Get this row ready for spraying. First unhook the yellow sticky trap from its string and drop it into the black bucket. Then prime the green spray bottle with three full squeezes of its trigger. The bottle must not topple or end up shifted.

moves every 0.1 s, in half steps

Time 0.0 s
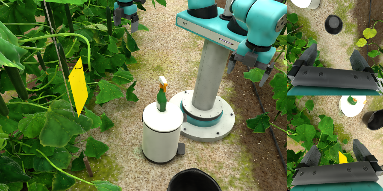C542 R484626509500600500579500438094 L587612399500600500579500438094

hold
R499500498
R500504494496498500500
R499508485491498499500
R496512474487496499500
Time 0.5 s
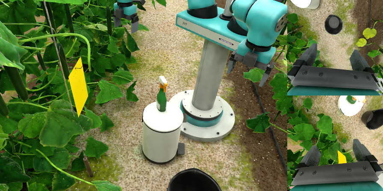C542 R484626507500600497579498439094 L587612399500600500579500438094

R494518464482494498500
R491520454477494500500
R485522446471492503500
R483522440467492504500
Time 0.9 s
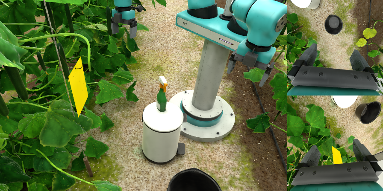C542 R481630497501598480582488444094 L587612399500600500579500438094

R480522437464492506500
R474518433461492509500
R468516433460494513500
R462512435457496517500
